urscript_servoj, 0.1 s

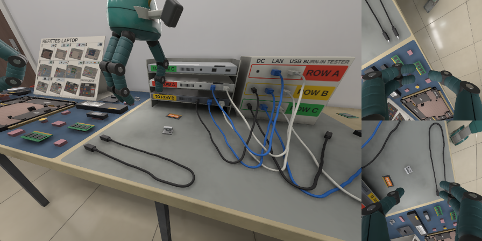R joints 106 27 -68 93 87 -92 -59, 442 75 126, 3 6 -100, -84 55 1, 72, tips 0 -45 146, 12 44 147, -12 44 147. L joints 80 96 -53 130 95 -86 9, 386 318 136, 6 5 -100, -68 73 -1, 22, tips 0 20 129, 12 -19 131, -12 -19 131. Torso joints 428. Base. Head 0 29. Camera 193 0 189, 88 0 -48, 0 -100 0
servoj([1.8587, 0.4793, -1.1794, 1.6235, 1.5172, -1.6095, -1.0308]) # right
rq_move(109) # right
set_thumb([0.000, -0.045, 0.146]) # right
set_index([0.012, 0.044, 0.147]) # right
set_middle([-0.012, 0.044, 0.147]) # right
servoj([1.3919, 1.6814, -0.9291, 2.2723, 1.6665, -1.5046, 0.1600]) # left
rq_move(210) # left
set_thumb([0.000, 0.020, 0.129]) # left
set_index([0.012, -0.019, 0.131]) # left
set_middle([-0.012, -0.019, 0.131]) # left
set_torso([0.428])
set_base([0.000, 0.000, 0.0000])
set_head([-0.0013, 0.4999])

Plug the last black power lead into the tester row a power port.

servoj([1.8633, 0.3302, -1.2136, 1.4678, 1.4807, -1.5691, -1.2435]) # right
rq_move(107) # right
set_index([0.012, 0.045, 0.147]) # right
set_middle([-0.012, 0.045, 0.147]) # right
servoj([1.2721, 1.8464, -0.9597, 2.2750, 1.6640, -1.3571, 0.2220]) # left
set_base([0.000, 0.000, 0.0001])
set_head([0.0010, 0.5002])
